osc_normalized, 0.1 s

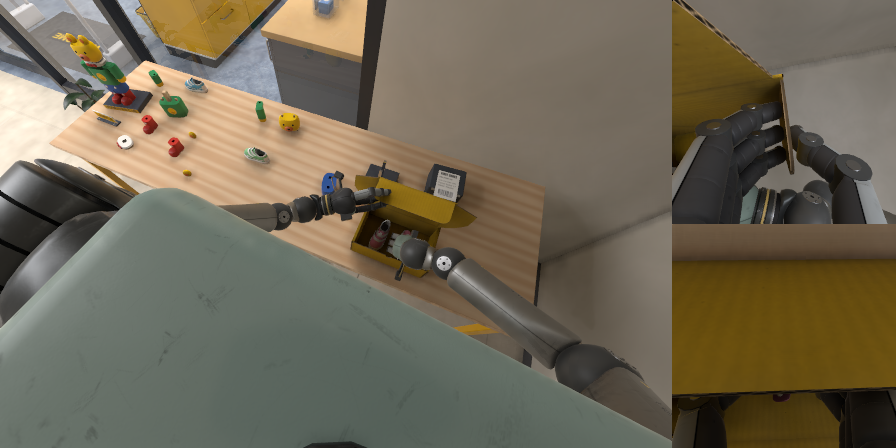R 480 -32 32, 43 7 -90, -15 99 0, 24, tips 0 -23 145, 23 19 146, 0 19 145, -23 17 145. L 509 90 227, 58 -80 15, -27 -2 96, 0, tips 0 10 145, 23 -9 146, 0 -6 146, -23 -2 145. Base. Camera 106 30 849, 38 20 -91, 47 -88 0

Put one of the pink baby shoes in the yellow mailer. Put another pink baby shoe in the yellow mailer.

[0.000, 0.000, 0.000, 0.000, 0.000, 0.000, 0.85, 0.000, 0.000, 0.000, 0.000, 0.000, 0.000, 0.000, 0.000, 0.000, 0.000, 0.000, 0.000, 0.004, -0.002, -0.003, 0.004, -0.019, -0.012, 1.00, 0.000, -0.009, 0.000, 0.000, -0.007, -0.003, 0.000, -0.012, 0.008, 0.000, 0.000, 0.000, 0.000, 0.000, 0.000]
